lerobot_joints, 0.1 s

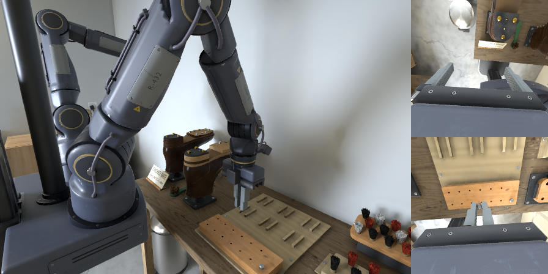R joints 34 23 18 119 -43 41 17, 369 -320 132, 0 0 -100, -1 -100 0, 10. L joints -6 1 -1 106 -21 75 11, 364 257 340, 0 0 -100, 0 -100 0, 110. Torso joints 580. Base. Camera -43 -671 473, 61 75 -27, 78 -63 0
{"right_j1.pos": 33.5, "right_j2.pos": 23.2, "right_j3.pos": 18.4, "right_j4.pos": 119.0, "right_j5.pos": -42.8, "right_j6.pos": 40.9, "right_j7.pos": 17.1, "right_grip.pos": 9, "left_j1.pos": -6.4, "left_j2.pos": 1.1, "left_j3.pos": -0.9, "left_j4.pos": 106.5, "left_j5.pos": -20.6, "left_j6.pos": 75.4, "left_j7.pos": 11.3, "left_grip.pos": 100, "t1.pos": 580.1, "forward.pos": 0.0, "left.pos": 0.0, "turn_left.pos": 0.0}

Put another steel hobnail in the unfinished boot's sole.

{"right_j1.pos": 27.1, "right_j2.pos": 24.0, "right_j3.pos": 21.5, "right_j4.pos": 116.4, "right_j5.pos": -41.1, "right_j6.pos": 46.3, "right_j7.pos": 23.4, "right_grip.pos": 0, "left_j1.pos": -6.4, "left_j2.pos": 1.0, "left_j3.pos": -0.9, "left_j4.pos": 106.5, "left_j5.pos": -20.6, "left_j6.pos": 75.4, "left_j7.pos": 11.3, "left_grip.pos": 100, "t1.pos": 580.3, "forward.pos": -0.2, "left.pos": -0.1, "turn_left.pos": 0.0}
